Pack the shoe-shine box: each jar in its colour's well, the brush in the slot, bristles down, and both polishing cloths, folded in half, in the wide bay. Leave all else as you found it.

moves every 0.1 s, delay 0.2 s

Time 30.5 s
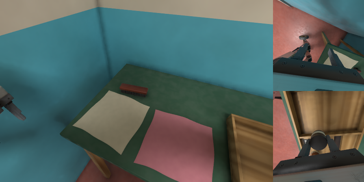C544 R622592256500600501527499596051e614514188 L408583295500600500527500596069e370532233

R519521479
R510527489
R503526496e506508505
R500518500
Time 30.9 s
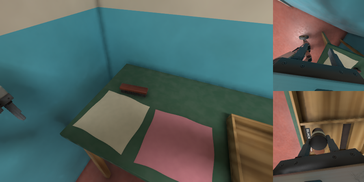C544 R630600246500600500527500596051e611514184 L408583295500600500527500596069e370532233

hold
R500501500
hold
hold
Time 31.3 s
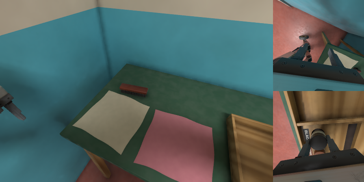C544 R631605246500600500527500596051e612516185 L408583295500600500527500596069e370532233

hold
R499500500
R499501500
R499503500
R500505500
R500506500
R500505500
